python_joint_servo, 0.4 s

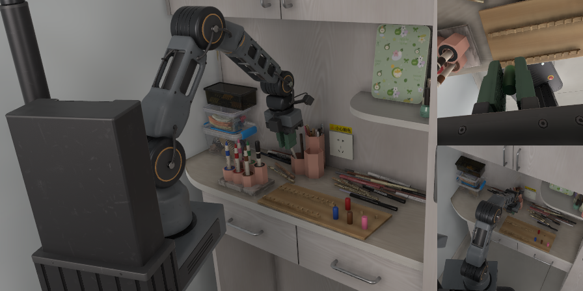R joints 21 31 103 -1 39 2, 513 -175 178, 13 -6 -99, -39 -92 0, 15. Torso joints 504. Base. Camera -865 -592 776, 84 39 -38, 37 -92 -11
arm.servo_j([0.366, 0.534, 1.793, -0.012, 0.676, 0.040])
arm.gripper.move(0.015)
torso.move(0.504)
base.move(0.000, 0.000, 0.000)

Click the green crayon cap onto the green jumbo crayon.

arm.servo_j([0.154, 0.558, 1.713, -0.049, 0.735, 0.276])
arm.gripper.move(0.000)
